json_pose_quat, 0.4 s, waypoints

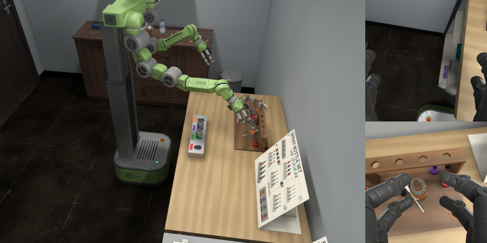R 764 -391 164, 71 -8 -70, -11 -99 0, 37, tips 18 -27 146, 18 26 147, -18 27 147, -18 -26 147. L 499 217 204, 58 9 -81, 15 -99 0, 126, tips 18 74 147, 18 -74 147, -18 -74 147, -18 74 147. Base. Camera 524 -1756 1254, -8 76 -65, 99 12 2
{"right": {"position": [0.764, -0.391, 0.164], "rotation": [0.022, 0.922, -0.050, 0.384], "gripper": 0.037, "thumb": [0.018, -0.027, 0.146], "index": [0.018, 0.026, 0.147], "middle": [-0.018, 0.027, 0.147], "ring": [-0.018, -0.026, 0.147]}, "left": {"position": [0.499, 0.217, 0.204], "rotation": [0.025, -0.949, -0.071, -0.307], "gripper": 0.126, "thumb": [0.018, 0.074, 0.147], "index": [0.018, -0.074, 0.147], "middle": [-0.018, -0.074, 0.147], "ring": [-0.018, 0.074, 0.147]}, "base": [0.000, 0.000, 0.000]}

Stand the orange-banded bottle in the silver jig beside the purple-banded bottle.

{"right": {"position": [0.807, -0.379, 0.158], "rotation": [0.052, 0.907, -0.119, 0.402], "thumb": [0.018, -0.026, 0.146], "middle": [-0.018, 0.027, 0.146]}}
